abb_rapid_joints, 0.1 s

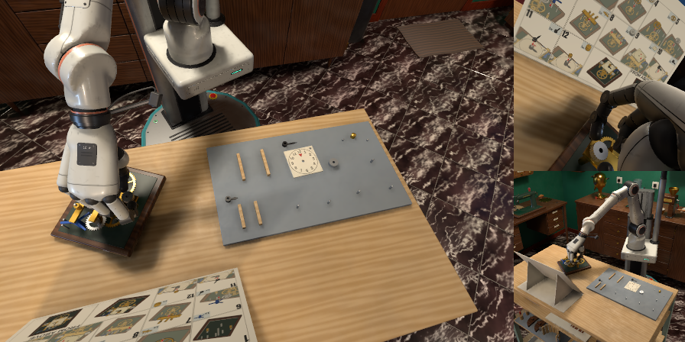R joints 44 10 114 8 23 -25, 515 -381 65, 0 0 -100, 81 -59 0, 8, tips 10 44 155, 39 85 156, 9 63 102, -14 59 90, -31 58 82. Torso joints 391. Base. Camera 870 -301 661, -38 30 -87, 55 83 5
MoveAbsJ [43.7,9.9,114.1,8.0,22.6,-25.1], vmax, fine, tool0;
g_MoveTo 8.0;
Set_thumb [9.7,44.4,154.5];
Set_index [39.4,84.6,156.0];
Set_middle [9.3,62.7,101.5];
Set_ring [-14.2,58.6,90.2];
Set_little [-30.8,57.7,81.8];
Set_torso [391.1];
Set_base [0.0,0.0,0.0];

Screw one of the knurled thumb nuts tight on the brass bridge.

MoveAbsJ [43.7,9.9,114.1,8.0,22.6,-24.9], vmax, fine, tool0;
g_MoveTo 0.0;
Set_thumb [11.6,51.3,153.5];
Set_index [38.5,78.7,155.0];
Set_middle [9.3,62.7,101.6];
Set_ring [-14.3,58.1,89.9];
Set_little [-30.2,57.8,81.3];
